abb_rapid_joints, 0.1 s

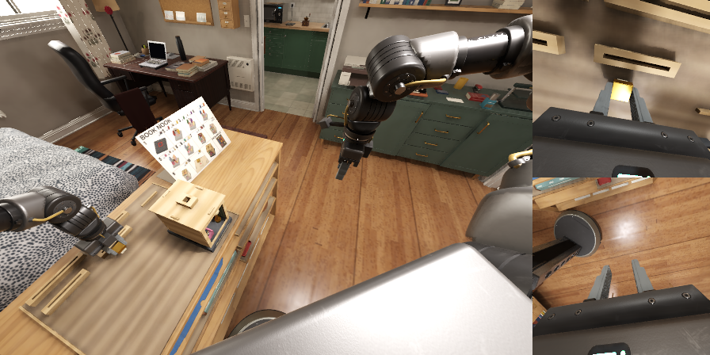R joints 131 52 -129 127 -72 17 -70, 421 -360 321, 0 0 -100, 76 -65 0, 37. L joints 84 41 -123 76 -54 4 -4, 546 414 42, 0 0 -100, 75 -67 0, 31. Torso joints 914. Base. Head -18 48. Camera 125 -25 719, 63 -21 -74, -31 -95 0
T_ROB_R: MoveAbsJ [131.5,51.5,-128.7,126.9,-71.6,16.7,-70.1], vmax, fine, tool0;
T_ROB_R: g_MoveTo 36.6;
T_ROB_L: MoveAbsJ [84.4,40.9,-123.0,75.7,-53.6,4.2,-4.3], vmax, fine, tool0;
T_ROB_L: g_MoveTo 30.7;
Set_torso [914.4];
Set_base [0.0,0.0,0.0];
Set_head [-18.3,48.0];

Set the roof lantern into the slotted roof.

T_ROB_R: MoveAbsJ [131.5,51.6,-128.7,126.9,-71.6,16.7,-70.0], vmax, fine, tool0;
T_ROB_L: MoveAbsJ [86.0,41.6,-122.5,77.7,-55.1,4.0,-3.5], vmax, fine, tool0;
T_ROB_L: g_MoveTo 0.0;
Set_head [-18.2,48.0];
